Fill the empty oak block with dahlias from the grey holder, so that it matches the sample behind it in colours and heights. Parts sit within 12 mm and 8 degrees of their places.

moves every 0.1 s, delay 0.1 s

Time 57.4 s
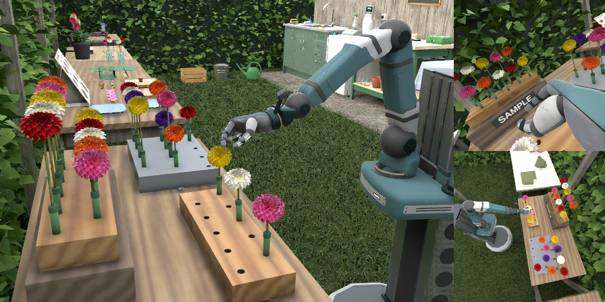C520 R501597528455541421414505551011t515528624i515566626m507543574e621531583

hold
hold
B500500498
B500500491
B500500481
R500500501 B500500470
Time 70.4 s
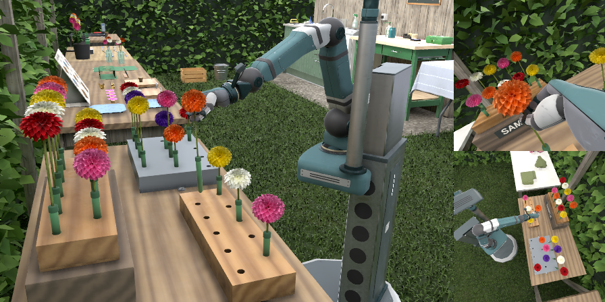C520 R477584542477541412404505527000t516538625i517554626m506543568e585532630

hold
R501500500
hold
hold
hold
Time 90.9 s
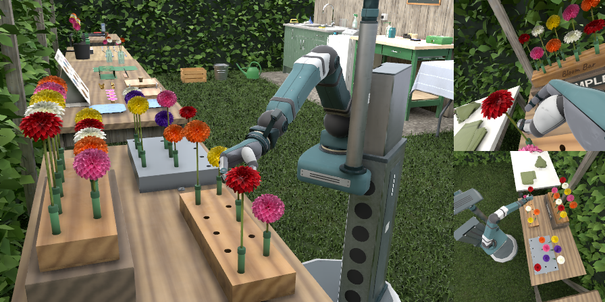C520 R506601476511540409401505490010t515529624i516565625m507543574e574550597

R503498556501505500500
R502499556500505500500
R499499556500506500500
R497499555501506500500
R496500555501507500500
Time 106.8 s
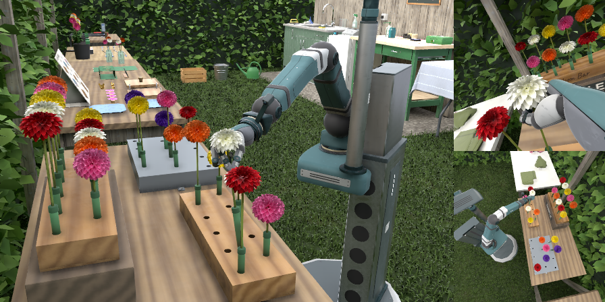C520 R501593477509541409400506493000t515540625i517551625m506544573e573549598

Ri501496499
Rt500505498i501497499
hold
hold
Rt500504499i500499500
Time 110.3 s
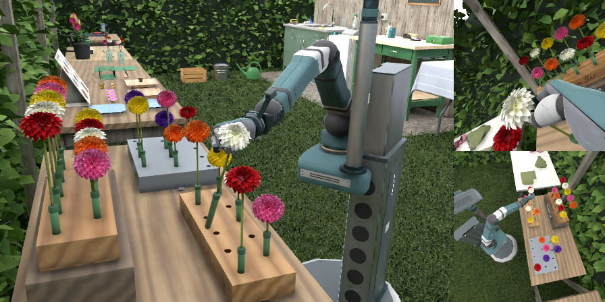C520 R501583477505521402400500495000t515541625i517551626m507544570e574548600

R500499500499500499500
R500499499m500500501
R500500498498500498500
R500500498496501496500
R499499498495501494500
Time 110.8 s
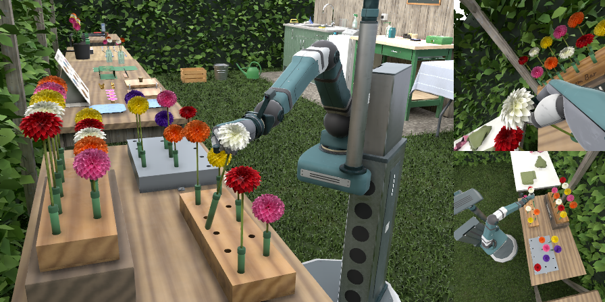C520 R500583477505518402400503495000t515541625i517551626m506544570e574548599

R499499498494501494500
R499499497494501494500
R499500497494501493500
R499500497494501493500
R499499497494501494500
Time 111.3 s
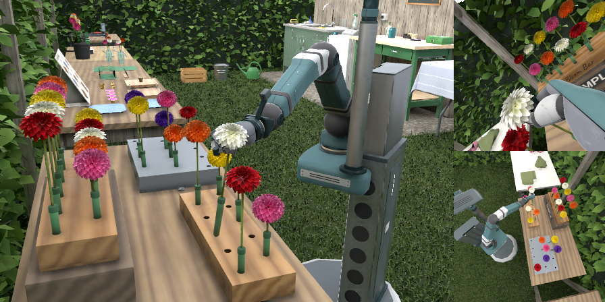C520 R500582475505506400401514496000t515541625i517552626m506544570e573549598

R499499498495501495500
R499499498496501496500
R499499499497500497500
R500500499498500498500
hold
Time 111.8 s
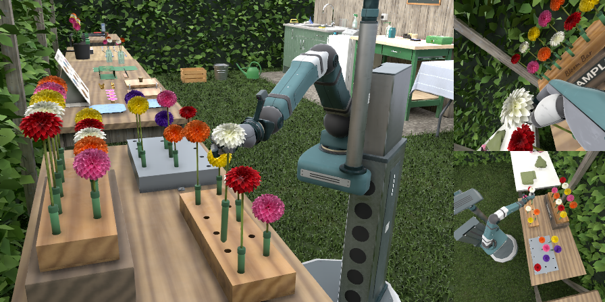C520 R499582474504499400402521496000t515541625i517552626m506544570e573550597

hold
hold
hold
hold
R502503499
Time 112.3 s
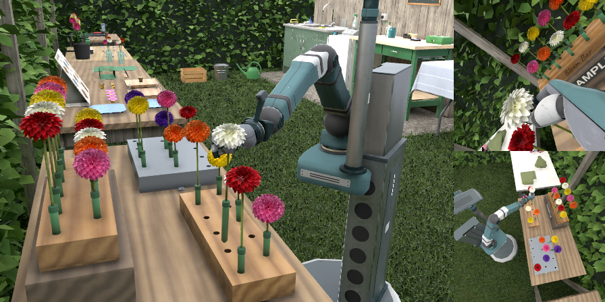C520 R499582474504498400403522495000t515541625i517552626m506544570e573551596

R504507498
R504509497500499499500
R504509497
R503509498
R501510500
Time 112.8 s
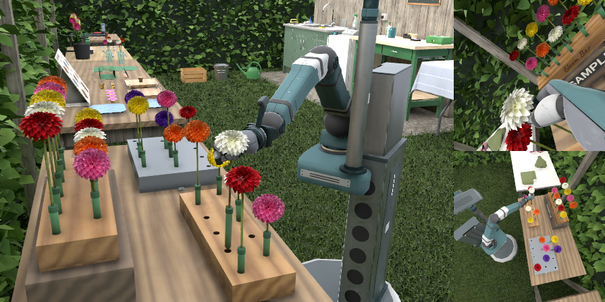C520 R501586472505498400403523494000t515541625i517552626m506544570e572552595

hold
R500502500
hold
hold
hold
R498507503
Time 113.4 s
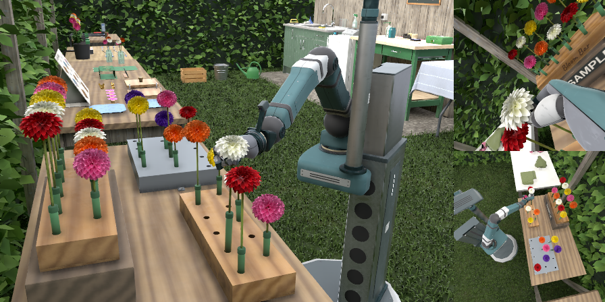C520 R501588472505498400403523494000t515541625i517552626m506544570e572552594

R496515504500501500500
R496520505
R497520505501501501500
R498518504503500501500
R498516502505500501500
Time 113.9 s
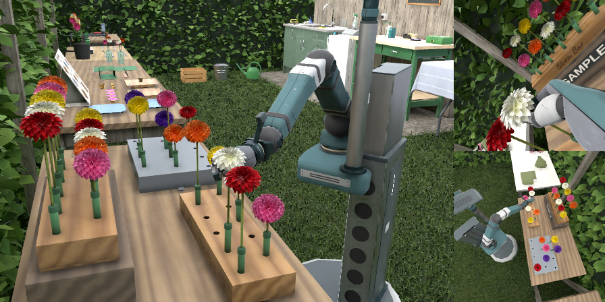C520 R500597474504499400403522496000t515541625i517552626m506544570e571554593

R499514501508499502500
R500511501510499503500
R500506500507499502500t500505498
hold
hold
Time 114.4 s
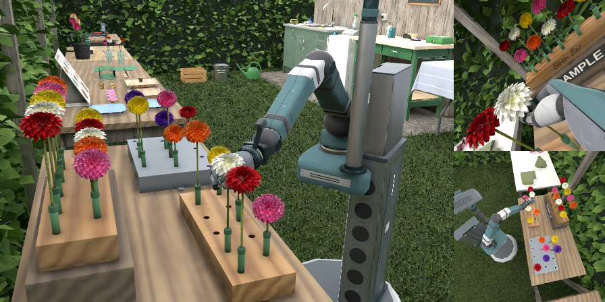C520 R499603475505512401402520497000t515541625i517551626m506544570e570555593

Rt501506498
Rm500500499
hold
Ri500495498
Rm500500499
hold
Ri501495499
Rt500500499i500501500m500500502
Rt500493500i499507500m500500504
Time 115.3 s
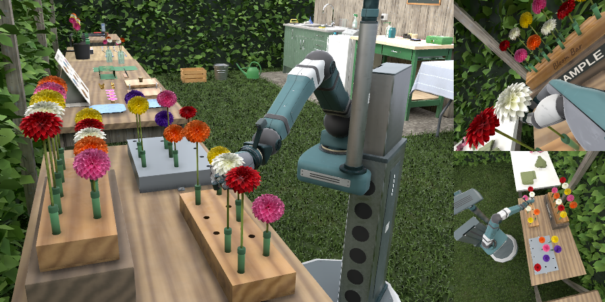C520 R499603475505512401402520497000t515541624i517552626m507544569e570555593

Rt500489500i499511500m500500505
Rt500491500i499509500
hold
hold
hold
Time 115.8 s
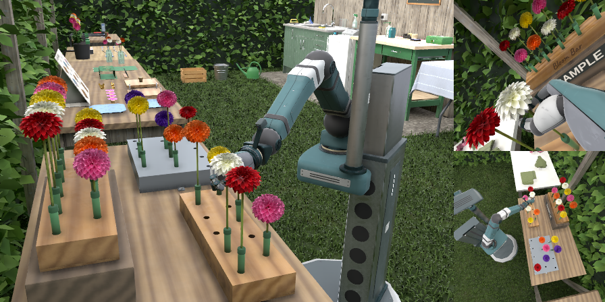C520 R499603475505512401402520497007t515531624i516562626m507544574e570555593

R500500503501500501500t500497500i499503500
R500499508504500502500
R500497515507500502500
R499495525509500503500
R500493536509501503500t500494500i500507500
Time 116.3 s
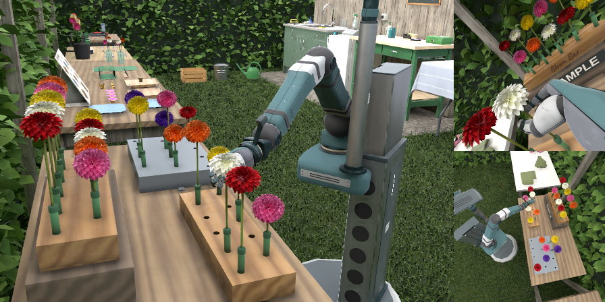C520 R499603480505519402401517499011t515528624i515565626m507544574e571552595

R503492545505502502500
R506491550503503502500i500505500
R507492552504503504500
R507492553507502508500
R507492553512500513500
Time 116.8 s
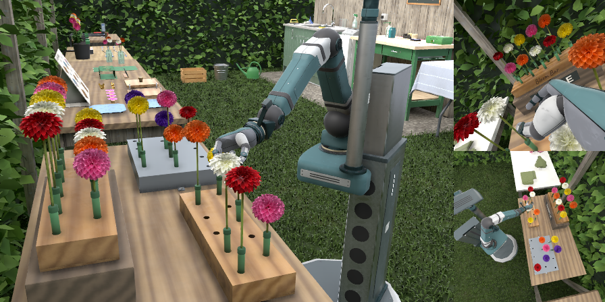C520 R501599502499528404401512504019t515523624i515571626m507544574e578540611

R506492552517498517500
R504492551521497521500
R502493551525495524500
R500494550529494526500
R497496548531493526500
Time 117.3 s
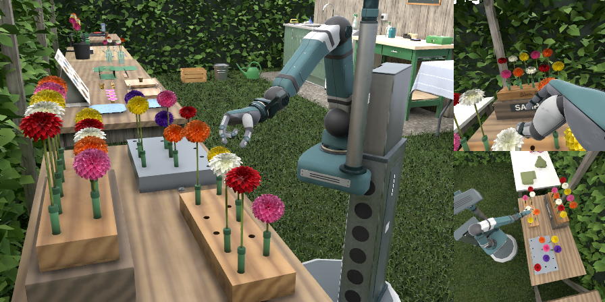C520 R503596534487559421404473496020t515523624i515571626m507544574e591531630

R494499546532493526500
R492502544533492525500
R489506541534492524500
R487510539534491524500
R484515538534491523500
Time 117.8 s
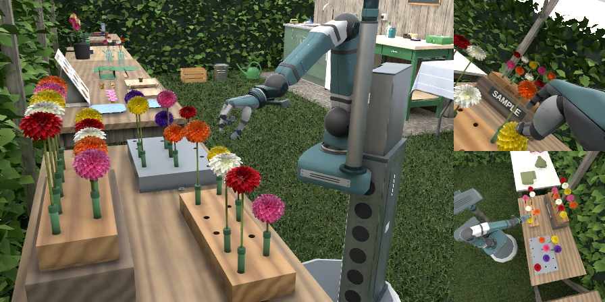C520 R499598559460584463428447457020t515523624i515571626m507544574e600529641

R481519537535491522500
R479524536536491521500
R478527535535491519500
R476530535533492517500
R474531535531493515500
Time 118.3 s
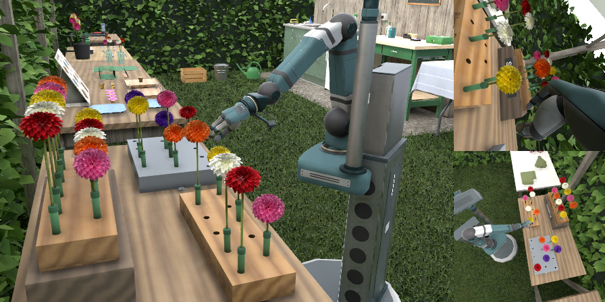C520 R487610580432573506457467416020t515523624i515571626m507544574e598529640

R473532535527495513500
R472531534522498510500
R470530534516501507500
R469529535511504504500
R468527534506506502500
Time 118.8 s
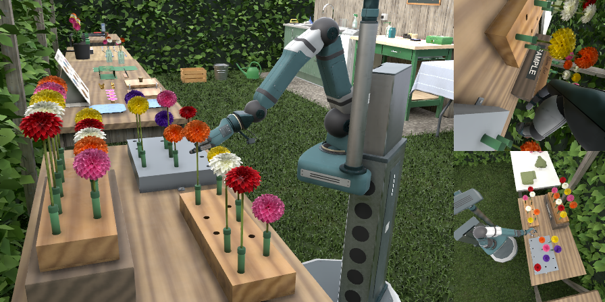C520 R472627599419552529465497406020t515523624i515571626m507544574e581533634

R469524532502507500500
R472518526500507500500
R476512519500505500500
R482506512500503500500
R489502507500502500500
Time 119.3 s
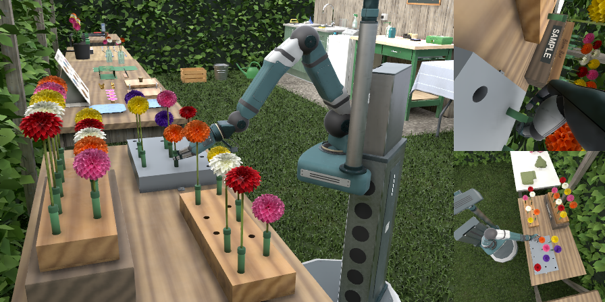C520 R457637613423550539455501411020t515523624i515571626m507544574e565539633

R495500503
R499499501
hold
hold
R500500500
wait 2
R500500499t501502500i500498500
R500501498t501504500i501495499
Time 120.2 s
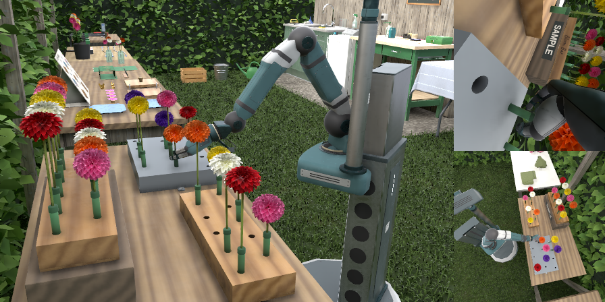C520 R455637614423550540454501411020t515523624i515571626m507544574e563540633

Rt500504500i500494500
Rt500504500i500495500
R501500500t500504500i500496500
Ri500495500
Rt500503500i500495500
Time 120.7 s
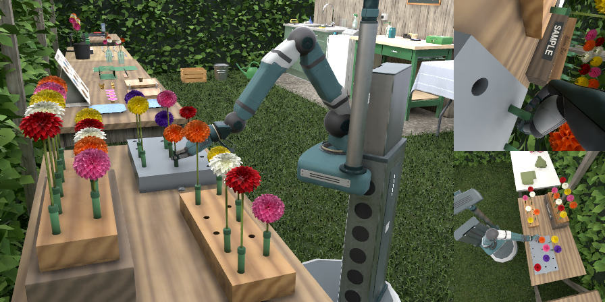C520 R455637614423550540455500411011t515528624i515565626m507544574e563540633

Rt500503500i500495500
Rt500504500i501494500
Rt500504500i500498500
Rt499500500i501497499
Rt500504499i501493498m500500499
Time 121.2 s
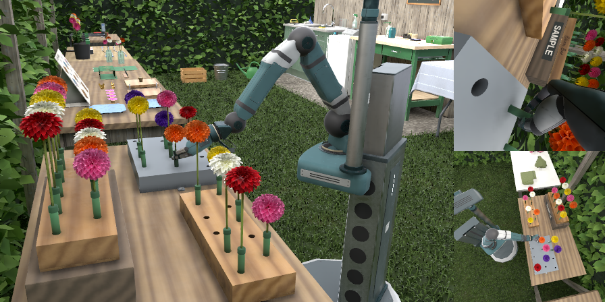C520 R456637613423550539455500411005t515532624i516560626m507544574e563540633

Rt501508497i502489496m500500497
Rt501509497
R500495500t501510498m500500497
R500489500m500500497
R502480500t500510498m500500497
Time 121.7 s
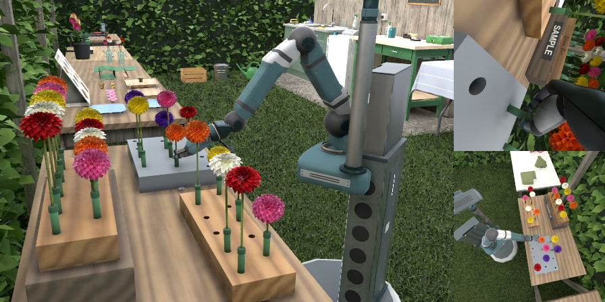C520 R455636613423550539455500411004t516532624i516557625m507544571e563540633

R502473499500500500500m500500497
R502469499
R502468498t501509497m500500497
R508470493500498500500
R515472487500497500500
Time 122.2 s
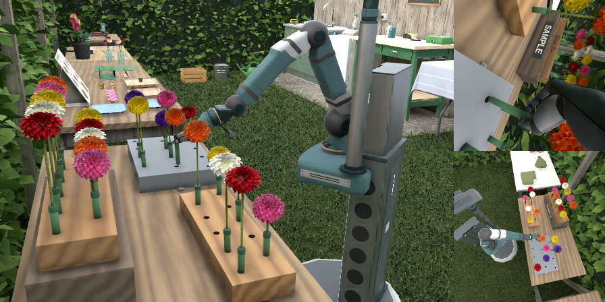C520 R457621613423550539455500411003t515533624i516557625m507544566e573535636

R524474480500495500500m500500497
R533476474500493500500
R539482471500492500500
R542487469500491500500
R544493469500490500500
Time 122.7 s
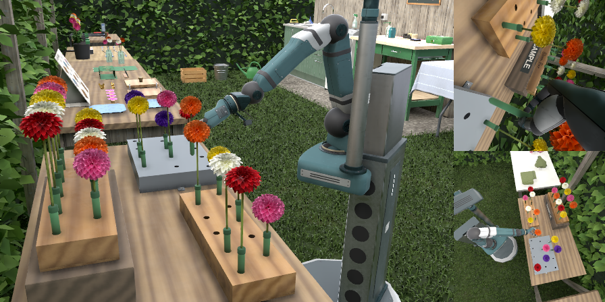C520 R470609601419550531465500406002t516533624i516557625m507544563e590530638

R545496468500490500500
R545499468500489500500
R544501467500489500500
R543501465500488499500
R542500463500487499500
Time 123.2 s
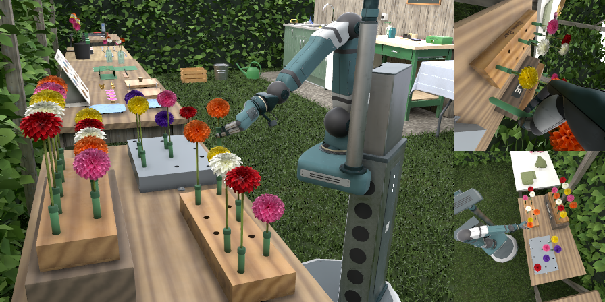C520 R494607584414549514484500401002t516533624i516557625m507544563e604529644

R538499460500487500500
R535499457500487500500
R531497454500487499500
R528496451500487499500
R524496449500488500500
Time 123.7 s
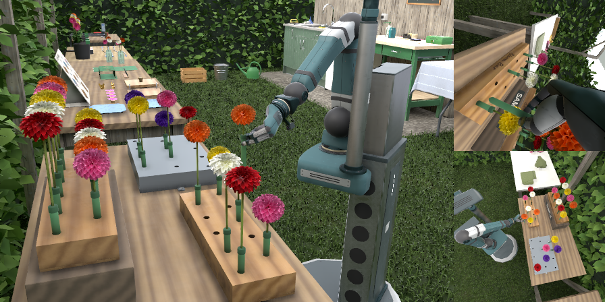C520 R514606560414550493509501400002t516533624i516557625m507544563e607529646

R522496448500489500500
R520496447499490500500
R517497446499490500500
R513500445500491500500
R510504444500492500500
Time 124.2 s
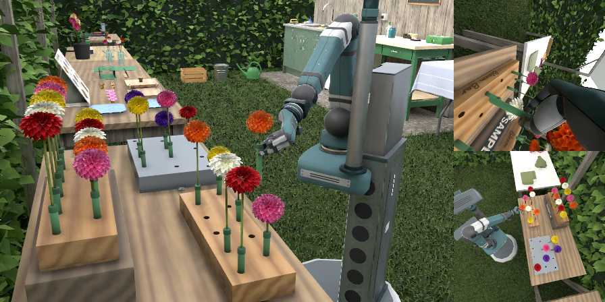C520 R523604532417550477528501404002t516533624i516557625m507544563e599529637

R504510445500494500500
R497515447499496500500
R490521451499497500500
R487525456
R486525465
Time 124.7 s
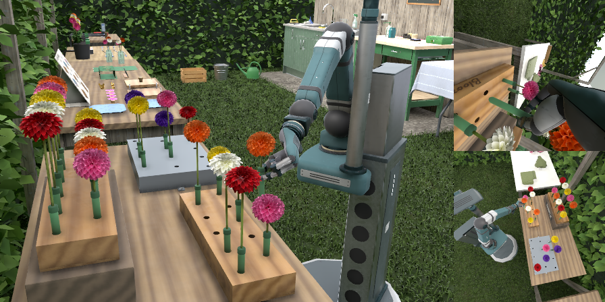C520 R522610507419550470535501406002t516533624i516557625m507544563e589535615

R487523475
R491518486t502508498i501492498m500501500
R496513494
R499506498
hold
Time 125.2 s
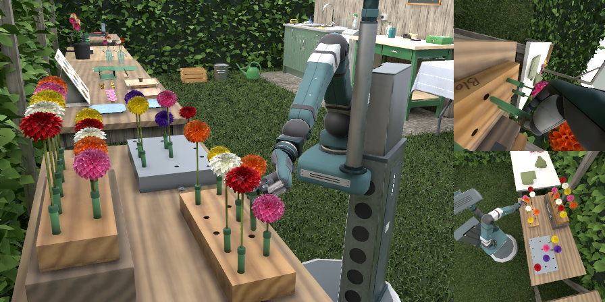C520 R516621495419550470535501406002t517534624i516557626m507545563e582543602

R500500500
hold
R500500500500500500500
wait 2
R499502500
R498504500
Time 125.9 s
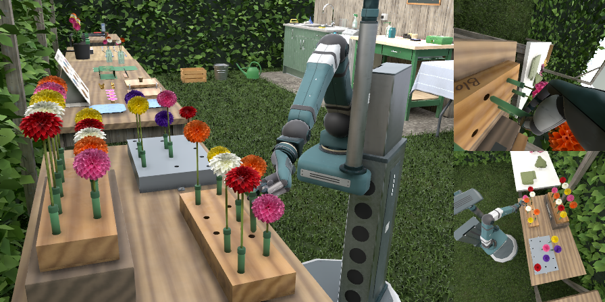C520 R516622495419550470535501406002t517534624i516557626m507545563e582543602

R498505499
R498505499
R499508500
R500511501500500500500
R501515500
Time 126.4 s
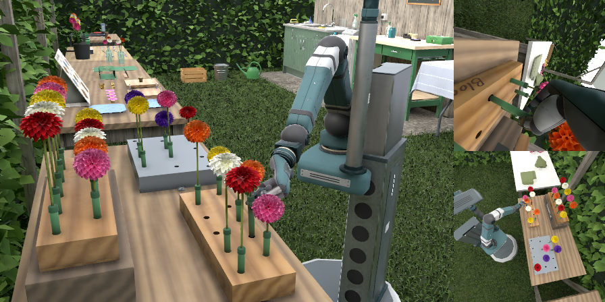C520 R515625495419550470535501406002t517534624i516557626m507545563e581545600

R501519500
R502522500
R503521500
R503517501
R502511501500500500500
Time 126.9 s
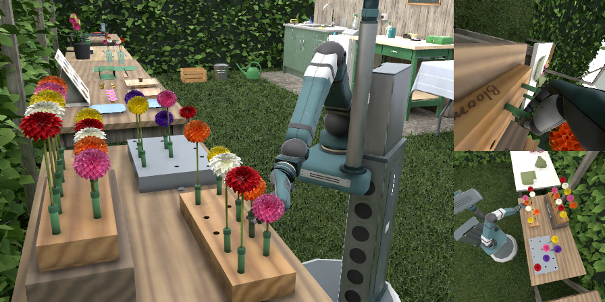C520 R516636495419550470535501406002t517534624i516557626m507545563e578548596

R501505500
hold
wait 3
Rt500504499i500496499
Rt501500500i500499500
Rt500498500i500502500
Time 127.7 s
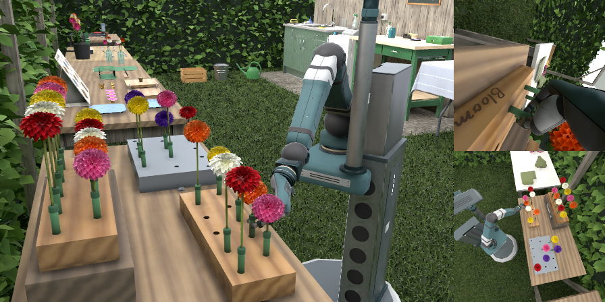C520 R516638495419550470535501406002t516534624i516557626m507545563e578549595

Rt501496500i500504500
Rt500492500i499510499m500500502
Rm500501504
Rt499497500i499506500m500500505
Rm499498508
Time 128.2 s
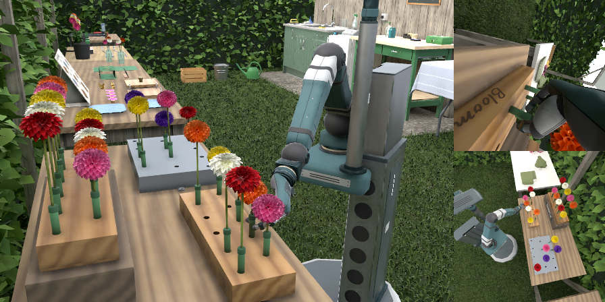C520 R516638495419550470535501406014t516526624i515566625m507545565e578549595

R503499501m499498506
R508498503500499500500i500499500
R512495508m500500502
R513492515500499500500m500500502
R512485524t500501500i501496499
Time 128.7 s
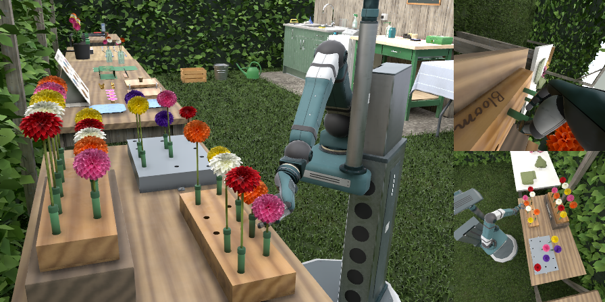C520 R519637496419550469536501407014t515526624i515568626m506543572e579547597

R508478534500501500500t500506499i501493498m500500499
R504473541500503500500t500501500i500498500m500501501
R500472544500504500500t500504499i500496499m500501499
R497472546500505500500t501506499i501494499m500500497
R496472547500505501500t500499500i499500500m500500501
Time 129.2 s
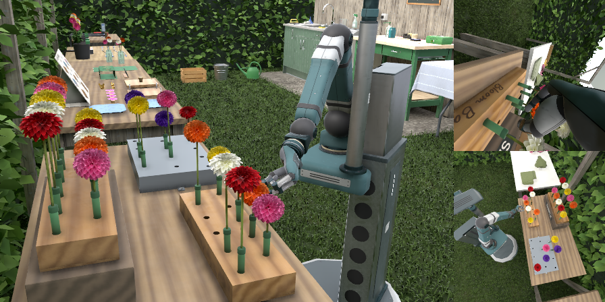C520 R523625515418550471533500406009t515529624i516564625m506544573e587536613

R494473547500506501500t500502500i500498500m500500501
R491474547499507501500t499496501i499505501m500500502
R487476547499508501500m500500501
R482479548499509501500m500500501
R477483547500510502500
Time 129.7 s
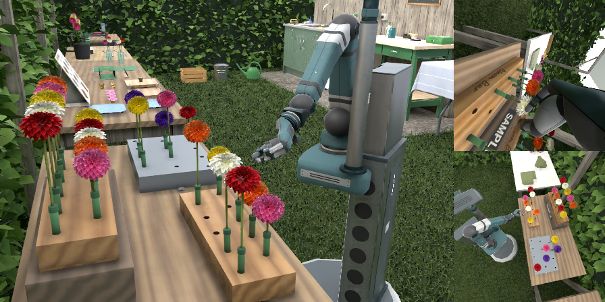C520 R521611539415548479523499403009t515530624i515564625m506543573e598530635

R473487546500511502500
R469489545499512502500
R467491545499512502500
R467491545499513503500
R468491546499513503500
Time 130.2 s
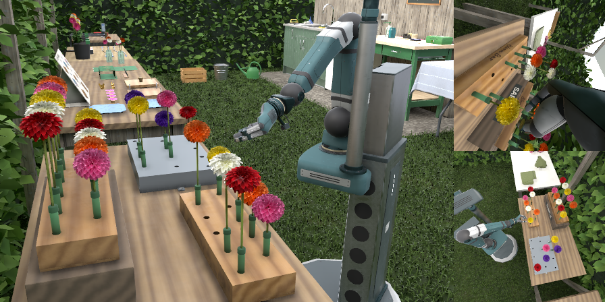C520 R507604564411545496504498400010t515529624i515565625m506544574e606529645

R469492547500513502500
R468492547500513502500
R468493547500513503500
R467496547500513503500
R466498546500513502500
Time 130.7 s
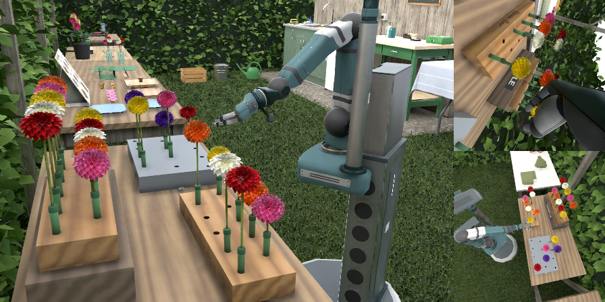C520 R490599591410541517479496402010t515529624i515565625m506544574e608529646

R465500545500512502500
R464501544500512502500
R464503544500512502500
R463504544500511501500
R461504542501511501500
